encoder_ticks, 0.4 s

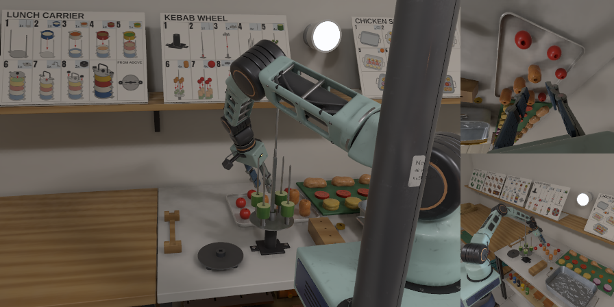R joints -34 68 -36 69 5 40 72, 711 44 100, 29 -41 -86, 81 58 0, 44. Torso joints 422. Base. Camera -401 375 603, 93 -18 -32, -19 -98 1
1662,2817,1643,2833,2108,2499,2865,44,422,0,0,2048

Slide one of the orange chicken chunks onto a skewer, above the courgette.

1667,2851,1648,2819,2113,2482,2876,44,422,0,0,2048
